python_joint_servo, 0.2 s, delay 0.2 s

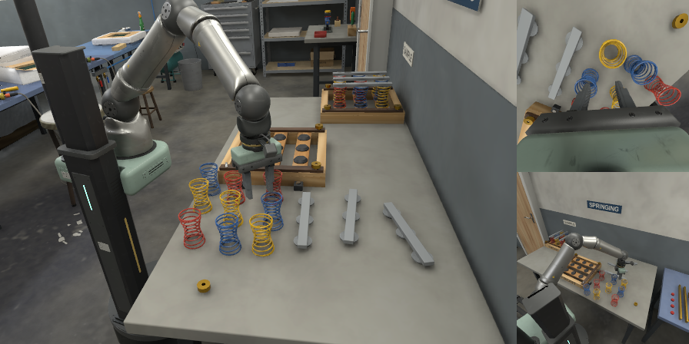R joints 85 42 -34 87 26 59 4, -128 -557 140, 0 0 -100, -78 63 0, 46. Torso joints 489. Base. Camera -841 -911 628, 79 39 -48, 41 -91 -6
arm.servo_j([1.475, 0.738, -0.594, 1.512, 0.459, 1.031, 0.064])
arm.gripper.move(0.046)
torso.move(0.489)
base.move(0.000, 0.000, 0.000)

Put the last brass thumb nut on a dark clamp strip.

arm.servo_j([1.795, 0.765, -0.419, 1.410, 0.338, 1.041, -0.768])
